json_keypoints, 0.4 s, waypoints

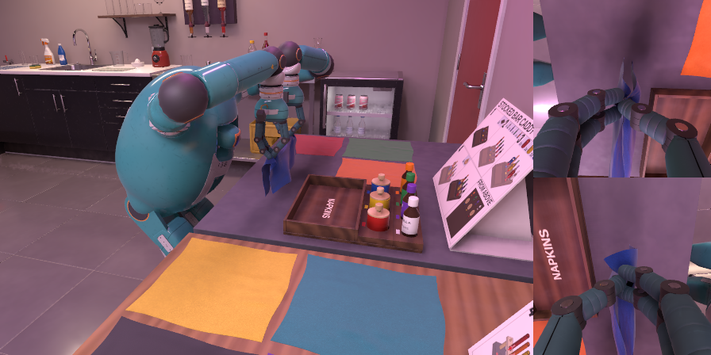R 365 -195 156, -1 -1 -100, -100 0 1, 0, tips 0 -4 145, 12 4 147, -12 1 145. L 362 -8 157, 0 0 -100, 100 1 0, 0, tips 0 4 142, 12 -6 145, -12 -7 146. Base. Camera 665 -1117 485, -30 87 -38, 95 32 -2
{"right": {"points": [366.2, -194.4, 275.8, 375.4, -195.3, 155.7, 355.4, -195.3, 155.9], "thumb": [0.0, -4.3, 145.0], "index": [11.5, 4.2, 147.1], "middle": [-11.5, 0.6, 144.9]}, "left": {"points": [361.5, -7.3, 277.5, 371.6, -7.6, 157.5, 351.6, -7.7, 157.5], "thumb": [0.0, 4.4, 142.4], "index": [11.5, -6.3, 145.1], "middle": [-11.5, -7.2, 145.9]}, "base": [0.0, 0.0, 0.000]}

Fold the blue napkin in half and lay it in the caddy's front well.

{"right": {"points": [370.1, -256.1, 274.6, 379.4, -257.5, 154.6, 359.4, -257.4, 154.7], "thumb": [0.0, 25.0, 124.6], "index": [11.5, -20.5, 132.8], "middle": [-11.5, -18.8, 133.2]}, "left": {"points": [365.8, -66.6, 276.2, 376.1, -67.2, 156.3, 356.2, -67.4, 156.2], "thumb": [0.0, -9.6, 134.4], "index": [11.5, 5.4, 139.9], "middle": [-11.5, 6.8, 139.4]}, "base": [0.1, 0.0, 0.000]}
